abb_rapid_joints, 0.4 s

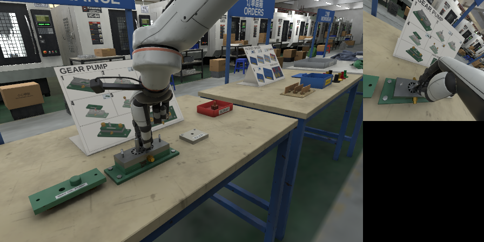R joints -31 24 104 -68 39 80, 667 258 69, 8 -2 -100, 97 -23 8, 2, tips 22 54 177, 34 76 178, 9 79 178, -15 61 80, -31 59 72. Torso joints 467. Camera 150 441 336, 80 -47 -36, -52 -86 -4
MoveAbsJ [-31.2,24.3,104.1,-68.2,38.9,79.7], vmax, fine, tool0;
g_MoveTo 1.6;
Set_thumb [21.8,54.4,176.6];
Set_index [34.2,75.8,178.2];
Set_middle [9.1,78.8,178.2];
Set_ring [-14.7,61.3,79.8];
Set_little [-31.1,59.2,72.5];
Set_torso [467.0];

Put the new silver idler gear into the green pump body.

MoveAbsJ [-31.2,24.4,104.1,-68.2,38.9,79.7], vmax, fine, tool0;
g_MoveTo 15.3;
Set_thumb [21.7,47.1,176.4];
Set_index [33.8,85.2,178.1];
Set_middle [9.3,85.6,178.1];
Set_ring [-14.7,58.8,83.8];
Set_little [-30.1,56.2,76.5];
